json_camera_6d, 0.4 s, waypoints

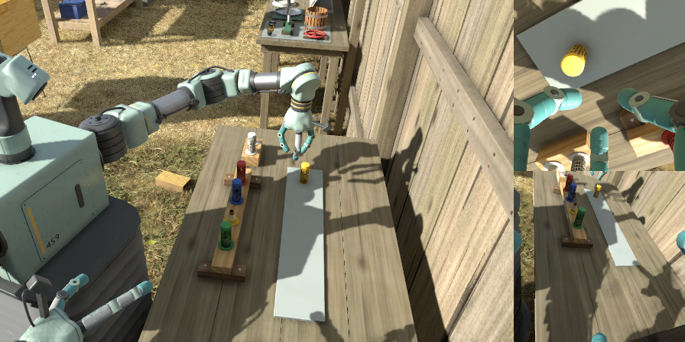R -226 220 692, 48 -17 86, 81 45 -36, 142, tips 0 -82 147, 71 41 147, -71 41 147. L 119 -62 1341, -5 81 59, -2 59 -81, 39, tips 0 28 146, 23 -13 146, -24 -14 147. Base. Camera 877, 4 -80 -59
{"right": {"position": [-0.226, 0.220, 0.692], "rotation": [0.327, -0.874, -0.359, 0.814, 0.453, -0.362], "gripper": 0.142, "thumb": [0.000, -0.082, 0.147], "index": [0.071, 0.041, 0.147], "middle": [-0.071, 0.041, 0.147]}, "left": {"position": [0.119, -0.062, 1.341], "rotation": [0.998, 0.055, 0.011, -0.023, 0.585, -0.811], "gripper": 0.039, "thumb": [0.000, 0.028, 0.146], "index": [0.023, -0.013, 0.146], "middle": [-0.024, -0.014, 0.147]}, "base": [0.000, 0.000, 0.000]}

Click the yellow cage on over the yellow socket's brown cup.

{"right": {"position": [-0.226, 0.220, 0.692], "rotation": [0.327, -0.874, -0.360, 0.814, 0.454, -0.361], "gripper": 0.142, "thumb": [0.000, -0.082, 0.147], "index": [0.071, 0.041, 0.147], "middle": [-0.071, 0.041, 0.147]}, "left": {"position": [0.158, -0.041, 1.373], "rotation": [0.999, 0.049, 0.005, -0.025, 0.592, -0.806], "gripper": 0.039, "thumb": [0.000, 0.028, 0.146], "index": [0.024, -0.014, 0.146], "middle": [-0.024, -0.014, 0.147]}, "base": [0.000, 0.000, 0.000]}
